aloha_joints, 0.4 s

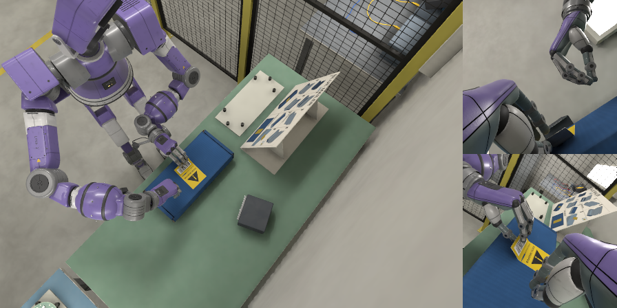R joints 89 37 -74 80 108 -66 -62, 514 -75 132, 0 7 -100, -7 99 7, 0, tips 15 43 124, 22 51 125, 4 49 124, -12 51 122. L joints 37 23 -74 113 -67 -86 85, 439 30 100, 79 13 -60, -59 -10 -80, 8, tips 14 -30 124, 21 -54 125, 4 -52 126, -12 -53 122. Torso joints 473. Base. Camera 869 -97 1349, -25 23 -94, 64 77 2
[0.652, 0.401, -1.299, 1.968, -1.177, -1.495, 1.492, 0.08, 0.014, -0.030, 0.124, 0.021, -0.054, 0.125, 0.004, -0.052, 0.126, -0.012, -0.053, 0.122, 1.552, 0.645, -1.289, 1.394, 1.879, -1.160, -1.074, 0.00, 0.015, 0.043, 0.124, 0.022, 0.051, 0.125, 0.004, 0.049, 0.124, -0.012, 0.051, 0.122, 0.473, 0.000, 0.000, 0.000]

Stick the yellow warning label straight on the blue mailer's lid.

[0.653, 0.401, -1.298, 1.964, -1.177, -1.494, 1.494, 0.00, 0.015, -0.037, 0.123, 0.021, -0.050, 0.124, 0.004, -0.049, 0.124, -0.012, -0.051, 0.121, 1.552, 0.645, -1.288, 1.395, 1.879, -1.160, -1.074, 0.00, 0.016, 0.052, 0.120, 0.021, 0.044, 0.123, 0.004, 0.048, 0.124, -0.012, 0.052, 0.122, 0.473, 0.000, 0.000, 0.000]
